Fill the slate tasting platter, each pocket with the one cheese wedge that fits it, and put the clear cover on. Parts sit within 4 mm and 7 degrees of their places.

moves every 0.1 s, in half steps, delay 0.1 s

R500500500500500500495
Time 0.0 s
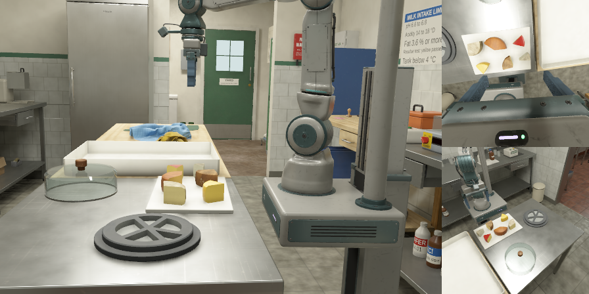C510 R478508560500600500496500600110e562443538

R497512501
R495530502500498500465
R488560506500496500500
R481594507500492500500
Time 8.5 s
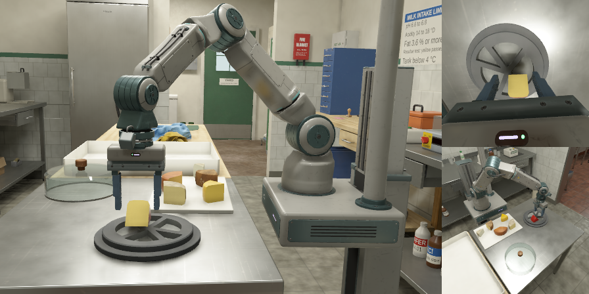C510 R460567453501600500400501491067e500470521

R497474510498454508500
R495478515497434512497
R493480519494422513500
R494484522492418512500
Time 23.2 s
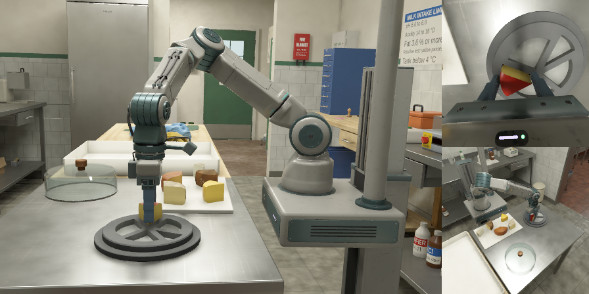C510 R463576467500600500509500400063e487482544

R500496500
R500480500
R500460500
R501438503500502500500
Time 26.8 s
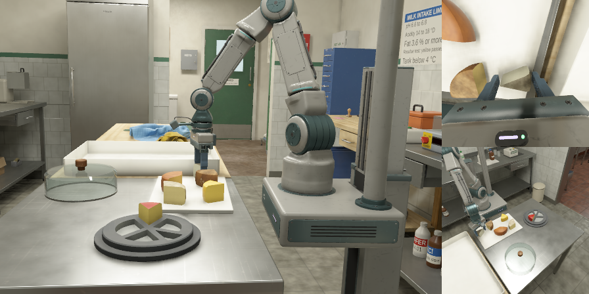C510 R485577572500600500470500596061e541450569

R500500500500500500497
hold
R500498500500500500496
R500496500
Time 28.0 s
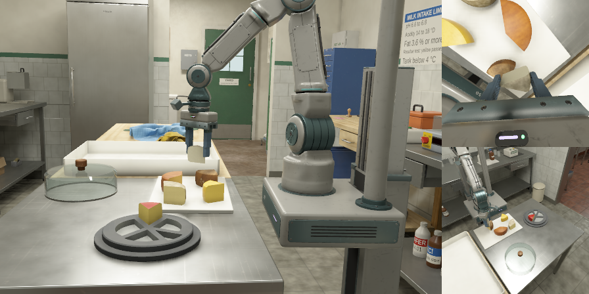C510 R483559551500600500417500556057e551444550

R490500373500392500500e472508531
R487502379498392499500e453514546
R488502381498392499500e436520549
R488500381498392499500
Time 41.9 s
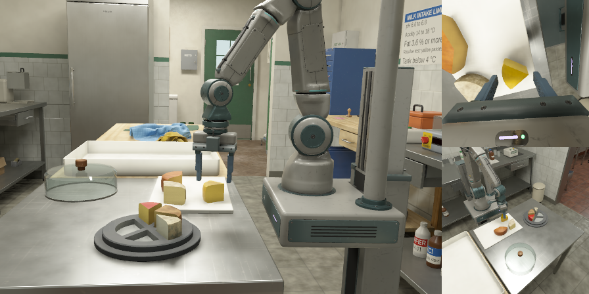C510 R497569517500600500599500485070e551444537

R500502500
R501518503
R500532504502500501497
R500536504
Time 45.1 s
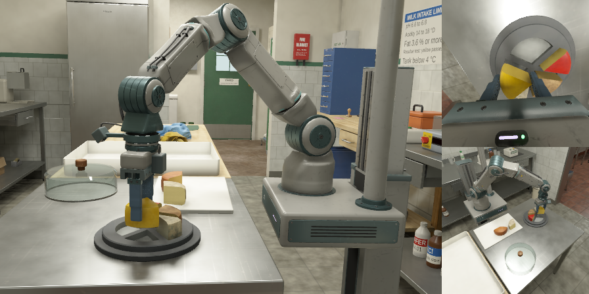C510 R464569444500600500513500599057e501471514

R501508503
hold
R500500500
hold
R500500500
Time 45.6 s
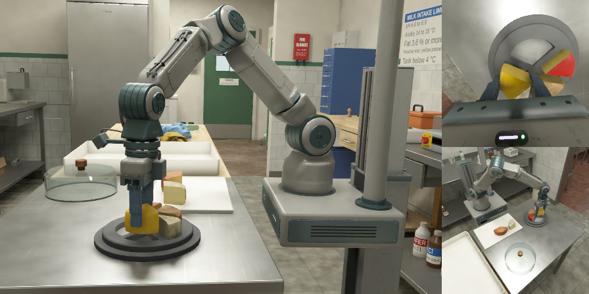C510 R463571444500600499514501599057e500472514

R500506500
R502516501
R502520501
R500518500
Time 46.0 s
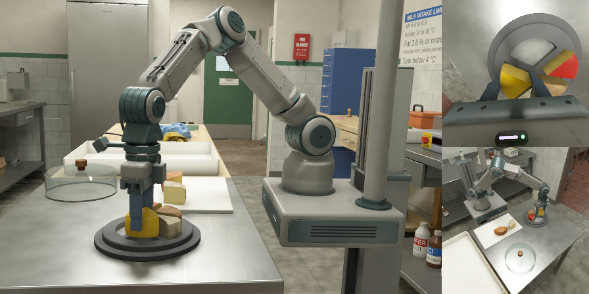C510 R464573444500600499514501599057e500473514

R499516502
R499514502
hold
hold
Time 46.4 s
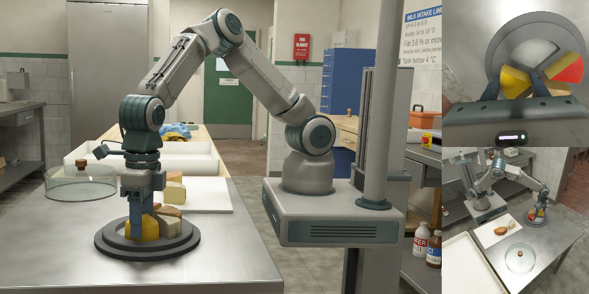C510 R463577445500600499514501599057e498474513

hold
R502500501500498500506
hold
R500500500500500500500
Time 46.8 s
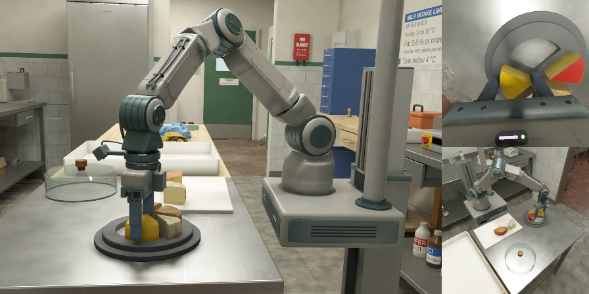C510 R464577445500600499513501599063e498474513

hold
R500488500
R500468500
R501446503
R499430506500502500500
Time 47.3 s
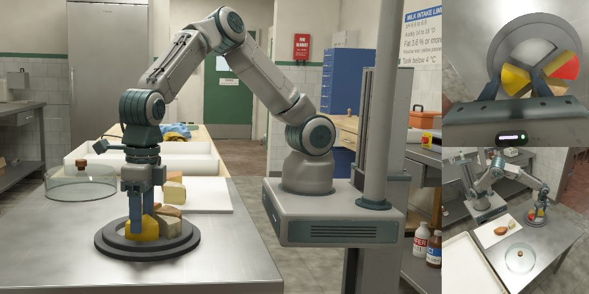C510 R464572444500600499513501599063e499473513

R501432529500506500505
R506454567500510500500
R511478603500516500503e537454566
R512492623500522500500
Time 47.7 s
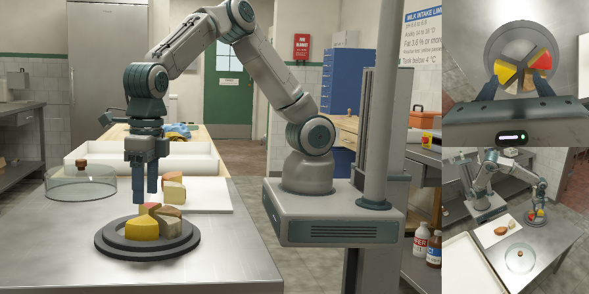C510 R464561454499600499519501598070e506465520

R512496632501526498500
R513498635501528498500
R512500637500530500500
R514502638500530500500
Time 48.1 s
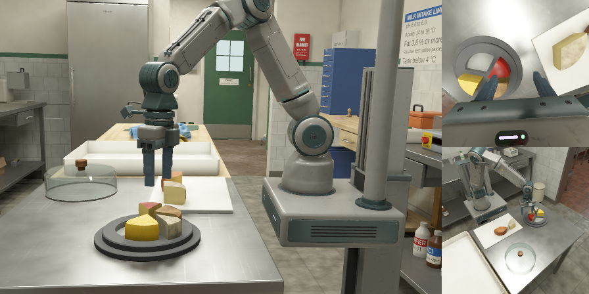C510 R467560482500600499537501593070e517455534

R513512630503526499500
R511526616503522499500
R507536588501516498500e507498528
R505538549500510500500e489506519
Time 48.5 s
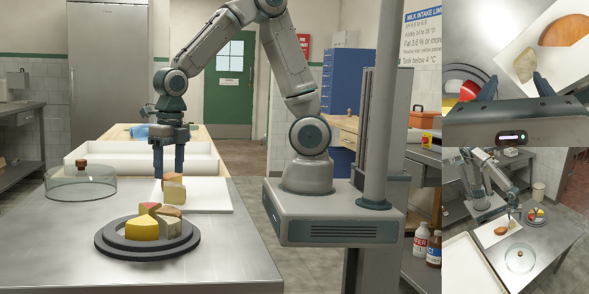C510 R469564508499600500554501584070e528450542

R502530519
R501514503502502501500
hold
hold
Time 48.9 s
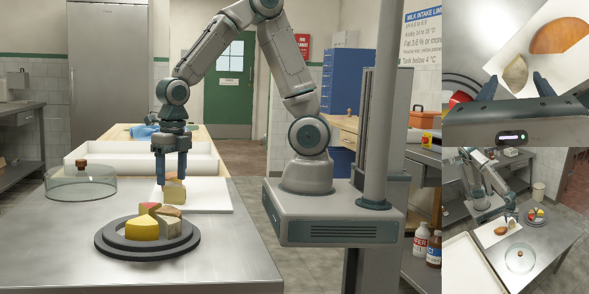C510 R469569512499600500556500583070e526451544

hold
R497518501
R496534503499500497497
R497538501
R500530500500500500497
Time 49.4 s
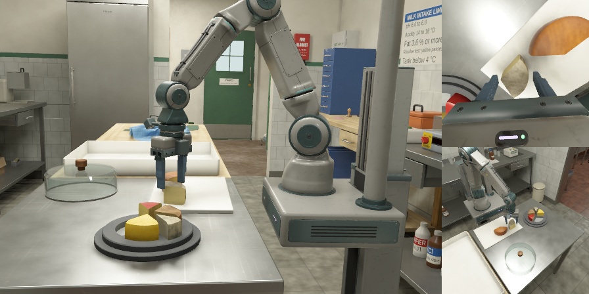C510 R469573512500600500557500582067e523452544

R502518501
R500506500500500500497
hold
R500500500500500500497
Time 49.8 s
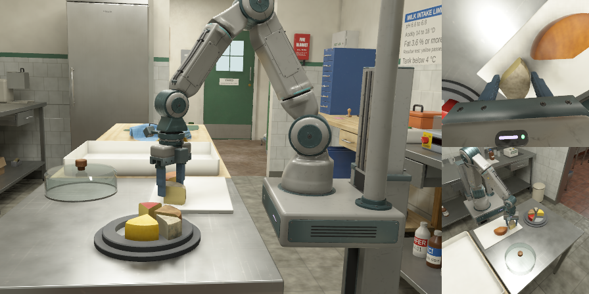C510 R469577512500600500557500582061e520454544

hold
R500500500500500500497
R500496500
R500484500500496500497
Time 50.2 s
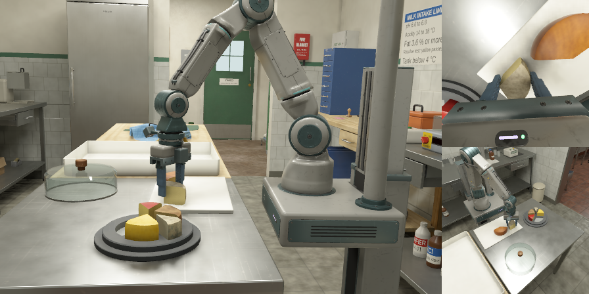C510 R469577512500600500557500582058e520454544

R500464496500486500500
R495440482500460500500
R489426464500434500500
R485436439500416500500
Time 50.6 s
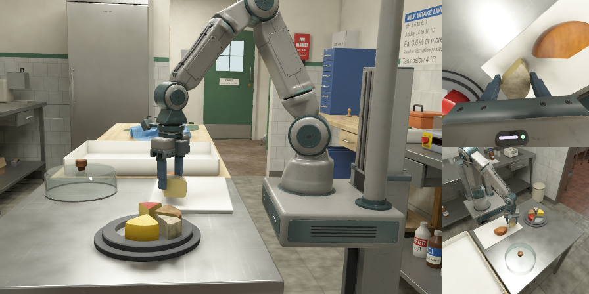C510 R469570511500600500545500589057e524452545

R481454420500404500500e474512503
R478476412500400500500
R477488414500400500500
R480496413500400500500
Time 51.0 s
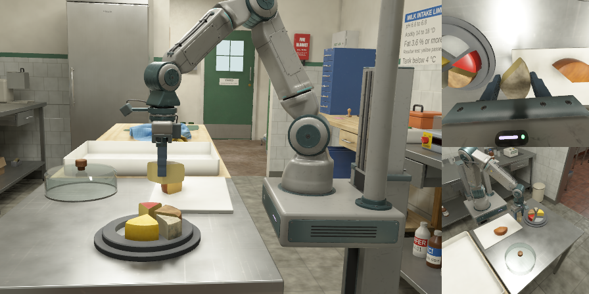C510 R465559496500600500479500598057e520454545

R480500413500398500500
R478502412500398500500
R478502412498400499500e428556479
R478502407498404499500e428562470
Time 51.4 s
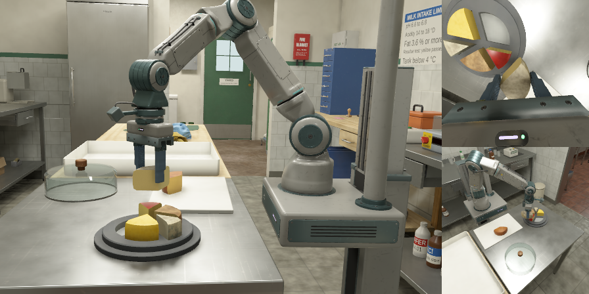C510 R461559477500600501418500558057e506462541

R478506407500410500500e433564459
R482516418499426502500
R485524438499446502500
R492536465499470502500
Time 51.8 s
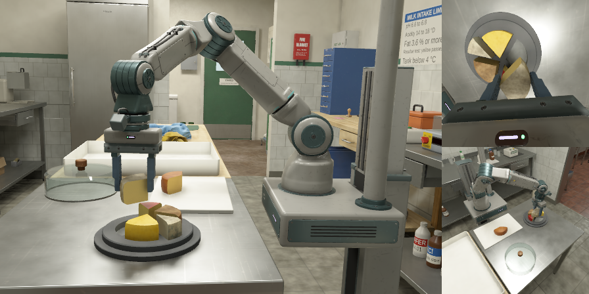C510 R456561458501600501400501497057e492475534

R497546488500488500500
R500540500
R501524503
R502508501
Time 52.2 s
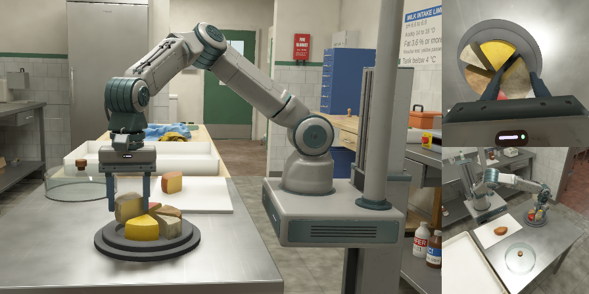C510 R455569454501600501402501483057e488481529

hold
hold
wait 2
R500508500
R500518500
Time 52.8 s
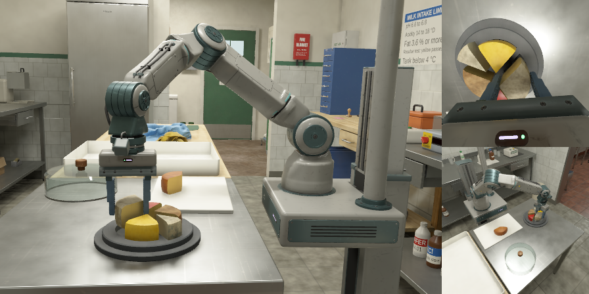C510 R455570454500600500401501483057e488482529

R502522501
R502518501
R502516501
R502514501
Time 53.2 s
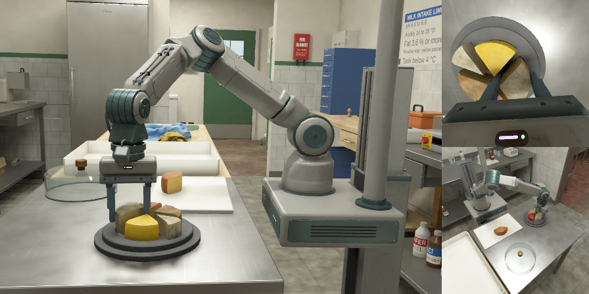C510 R455575454500600500401500483057e487483529

hold
hold
R500500500
hold
R500500500500498500506
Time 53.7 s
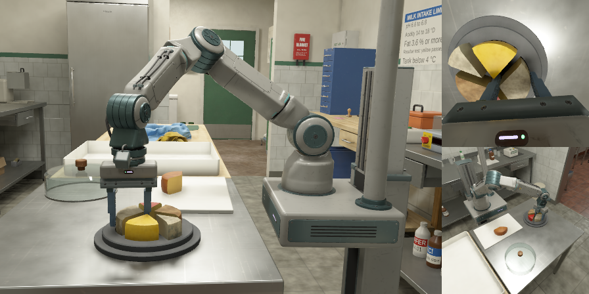C510 R455576454500600500401500483057e486484528

hold
R500500500500500500500
hold
R499496502
R499480502
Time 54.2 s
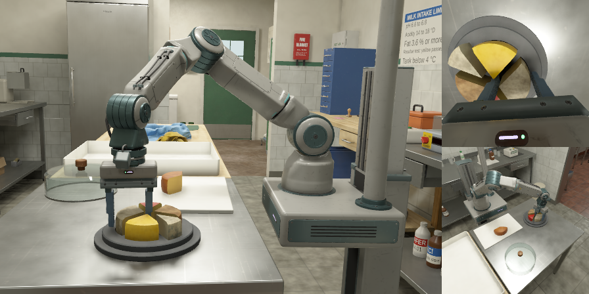C510 R455576454500600500402500483063e486484528

R499458502
R498432504e515478514
R492418512500500500497e519474520
R473432543e516476536
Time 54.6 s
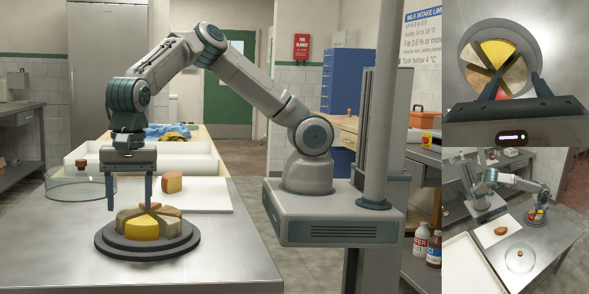C510 R455566454500600500402500482063e488481530

R451456574500500500497e508484553
R436480598
R430492609500500500497
R431498611
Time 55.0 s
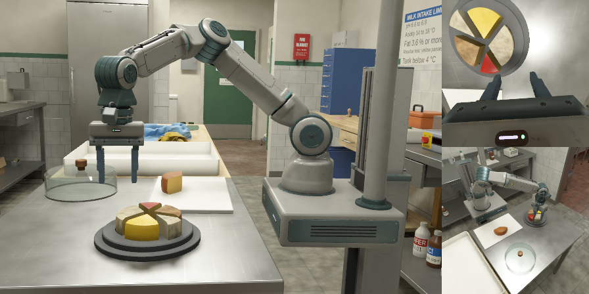C510 R444558471500600500402500483054e491477540

R430500613
R429500612e494518559
R426500613e493524556
R429502612e491526551
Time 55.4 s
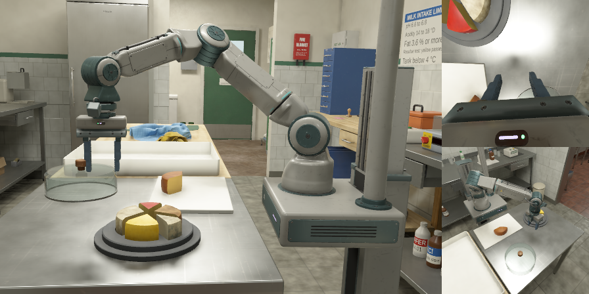C510 R429557494500600500402500482054e490479553

R429502612e492526545
R429500612e490530540
R430502610e487534532
R434502606e484538528
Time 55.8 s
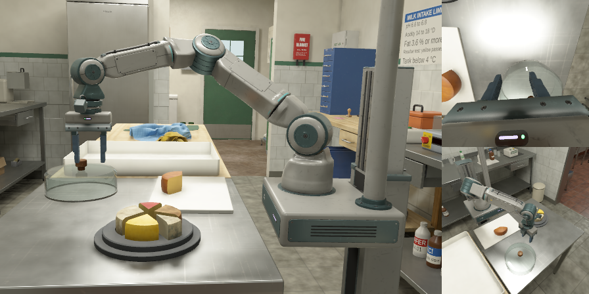C510 R414557518500600500402500482054e488485563

R442504594
R456508570
R473508543
R488504516
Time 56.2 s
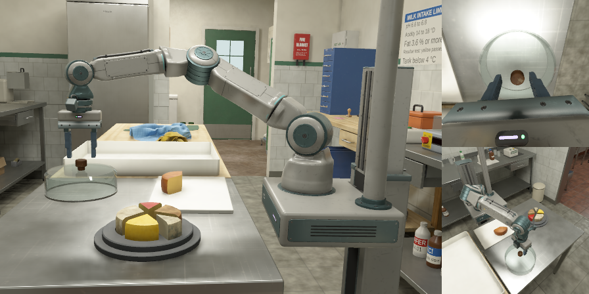C510 R402559536500600499402500482054e484493567

hold
R500500500
hold
R500502500
R503516499
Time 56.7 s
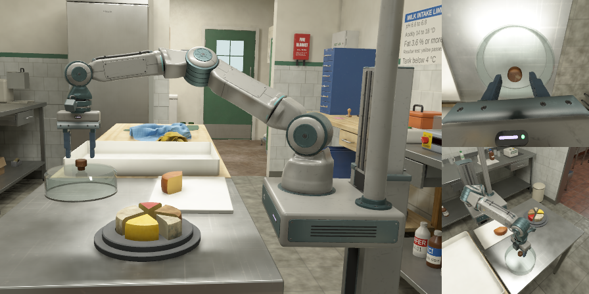C510 R402559537500600500402500482054e484494567

R503532499500502500500
R502536501
R500528500502500501493
R501516498
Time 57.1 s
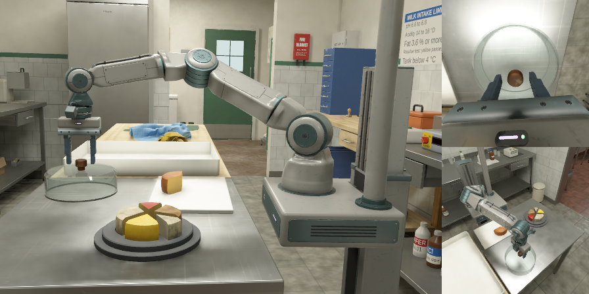C510 R402564537500600500401500483054e483495568

R501506498499500502493
R500504500
R500502500500500500493
hold
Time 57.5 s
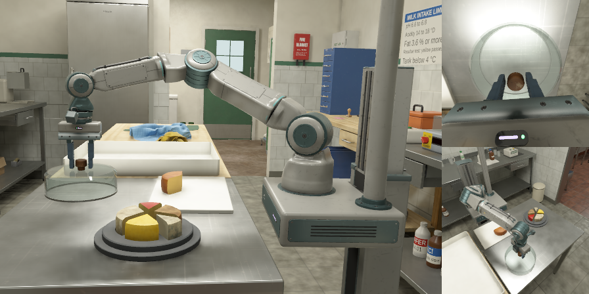C510 R402567537499600500401499483040e483495569

R500500500500500500493
hold
hold
R500482500
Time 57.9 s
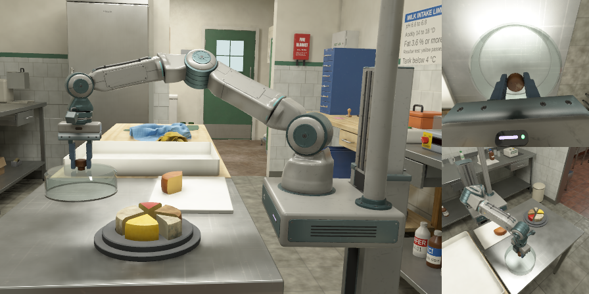C510 R402567537500600500401500483031e483496569

R504462497
R513434482
R526418464e519460487
R545428439e526454488
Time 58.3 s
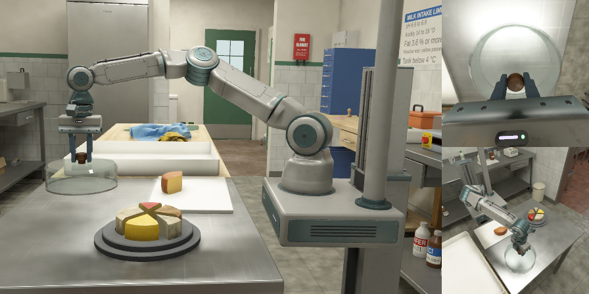C510 R403560536499600500401499483031e485492567

R559450422
R570474409
R572488404
R572496404
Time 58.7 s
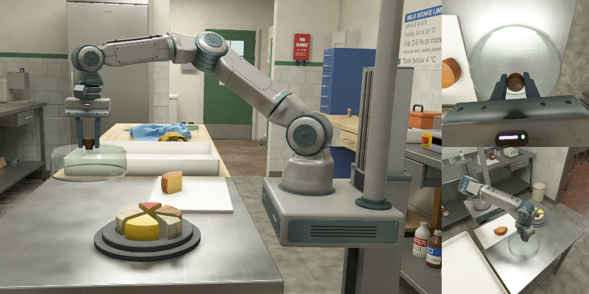C510 R415549520499600500401499483031e491482564

R572498406498500499500
R572498404e514476471
R572496404
R572498406
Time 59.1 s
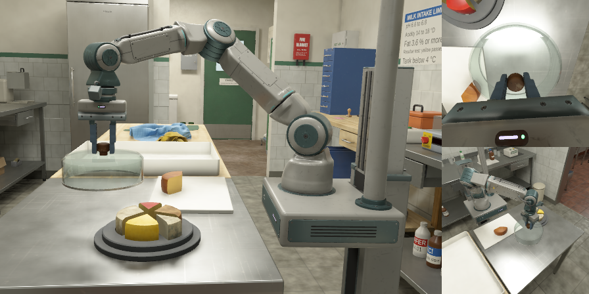C510 R430549500499600500401499483031e495475558

R572498404
R572498404
R572498406e505490453
R572498406
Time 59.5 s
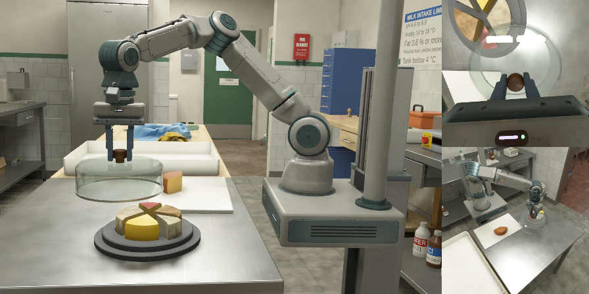C510 R446549480499600500401499483031e497470548

R571500407
R565500416
R552508432
R532526460
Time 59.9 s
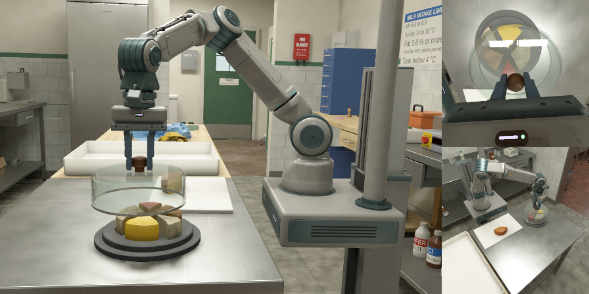C510 R460549460499600500401499483031e498469537

R515542483
R504538495
R500524500
hold
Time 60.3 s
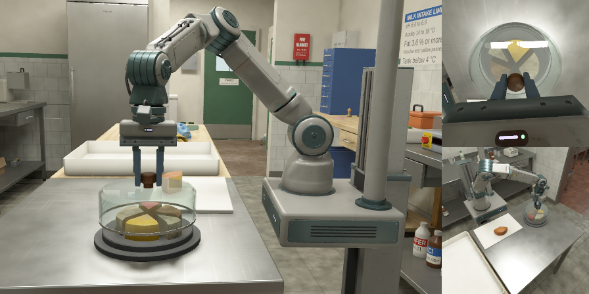C510 R465556455500600500401500483031e497471532

R499502502
hold
hold
R502508501
R502518501e488512501
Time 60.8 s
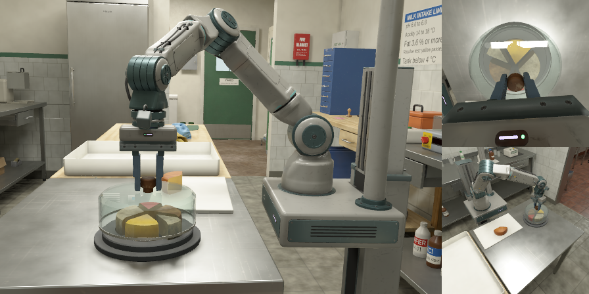C510 R465558455499600500401499483031e496471532

R500522500e486514502
R500520500e491510500
R502518501e495504497
R502514501e496504498
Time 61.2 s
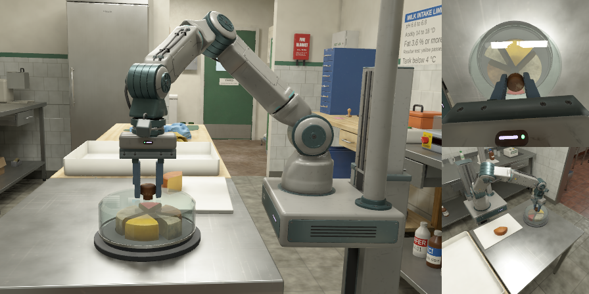C510 R465562455499600500401499483031e494474532

R499508502e498502499
hold
hold
R500498500
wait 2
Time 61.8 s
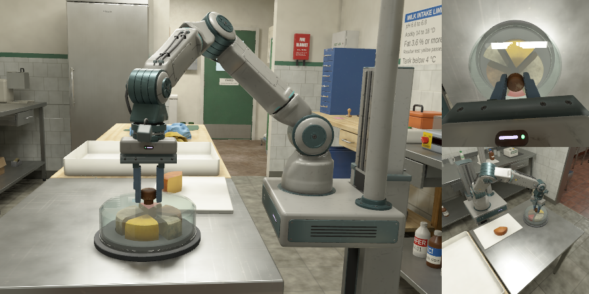C510 R465564455499600500401499483031e494474532

hold
R500500500500500500510
R500500500500500500506
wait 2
R500490500
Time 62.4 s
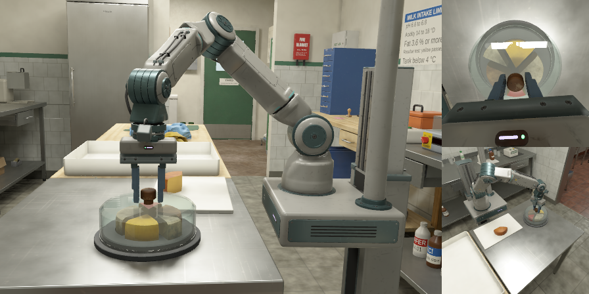C510 R465564455499600500401499483037e494474532

R500468500
R505440504500500500522
R514412513
R528406525500500500524
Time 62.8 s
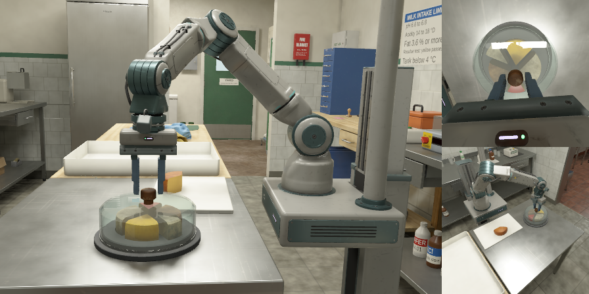C510 R465558455499600500401500483039e496471533

R549434541e554452544
R558472550
R548498543
R532508526
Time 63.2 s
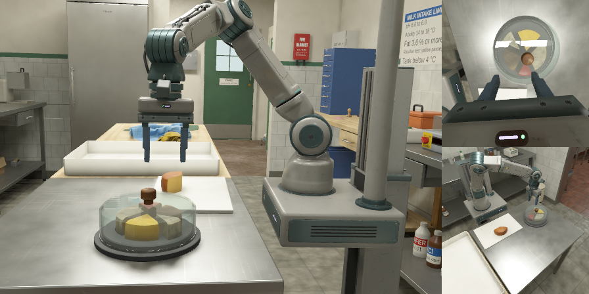C510 R474544463499600500401499483063e507461541

R515508511
hold
hold
hold
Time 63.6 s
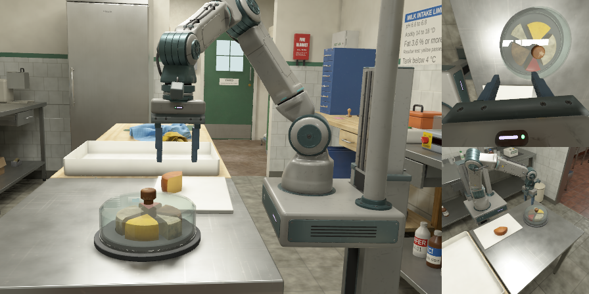C510 R478545466499600500401499483063e511459543

hold
hold
hold
hold
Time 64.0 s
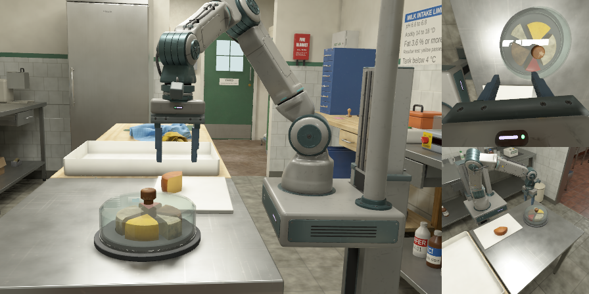C510 R478545466499600500401499483063e511459543

hold
hold
hold
hold
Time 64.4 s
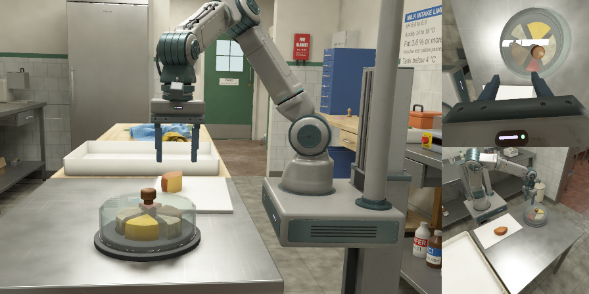C510 R478545466499600500401500483063e511459543

done
